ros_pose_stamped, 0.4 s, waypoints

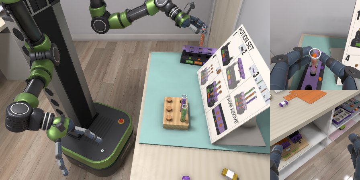R 401 -419 90, 76 -20 -62, -26 -97 0, 126, tips 0 -75 146, 12 74 147, -12 74 147. L 611 331 197, 82 30 -49, 33 -94 -3, 13, tips 0 16 144, 12 -13 146, -12 -16 146. Base. Camera 753 -617 705, -37 61 -70, 89 44 -8
right_pose: {position: {x: 0.4013, y: -0.4191, z: 0.0897}, orientation: {x: 0.892, y: -0.117, z: 0.433, w: 0.057}}
right_gripper: {position: 0.1261}
right_thumb: {thumb_x: 0.0000, thumb_y: -0.0749, thumb_z: 0.1456}
right_index: {index_x: 0.0115, index_y: 0.0737, index_z: 0.1467}
right_middle: {middle_x: -0.0115, middle_y: 0.0737, middle_z: 0.1467}
left_pose: {position: {x: 0.6110, y: 0.3306, z: 0.1971}, orientation: {x: -0.852, y: -0.139, z: -0.496, w: 0.097}}
left_gripper: {position: 0.0128}
left_thumb: {thumb_x: 0.0000, thumb_y: 0.0155, thumb_z: 0.1445}
left_index: {index_x: 0.0115, index_y: -0.0130, index_z: 0.1461}
left_middle: {middle_x: -0.0115, middle_y: -0.0158, middle_z: 0.1463}
base: {forward: 0.0000, left: 0.0000, turn_left: 0.000}

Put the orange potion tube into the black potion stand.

right_pose: {position: {x: 0.4013, y: -0.4190, z: 0.0897}, orientation: {x: 0.892, y: -0.117, z: 0.433, w: 0.057}}
right_index: {index_x: 0.0115, index_y: 0.0736, index_z: 0.1468}
right_middle: {middle_x: -0.0115, middle_y: 0.0736, middle_z: 0.1468}
left_pose: {position: {x: 0.6129, y: 0.3320, z: 0.1652}, orientation: {x: -0.856, y: -0.141, z: -0.488, w: 0.095}}
left_gripper: {position: 0.0000}
left_thumb: {thumb_x: 0.0000, thumb_y: 0.0062, thumb_z: 0.1405}
left_index: {index_x: 0.0115, index_y: -0.0062, index_z: 0.1435}
left_middle: {middle_x: -0.0115, middle_y: -0.0064, middle_z: 0.1433}
